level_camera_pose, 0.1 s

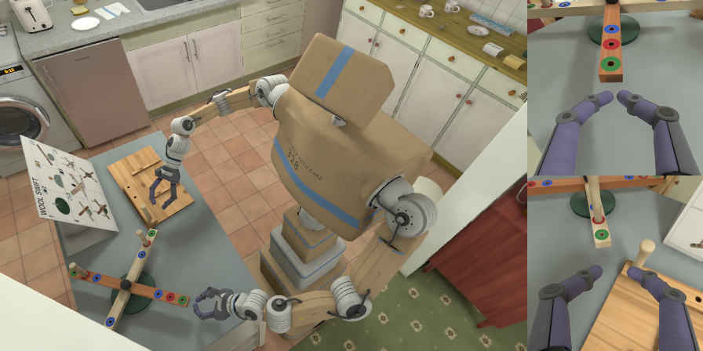R -382 986 612, -33 64 -69, -90 0 44, 29, tips 0 -23 146, 0 22 147. L -201 1042 268, -81 56 17, 21 0 98, 3, tips 0 10 146, 0 -9 146. Base. Camera 1100, 1 80 60, 100 -1 0
R404746403467564431410500544029t500500500i500500500 L450760317419556517521500598003t500500500i500500500 B500500500

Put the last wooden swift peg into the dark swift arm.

R398748408466564431410500544029 Lt500499500
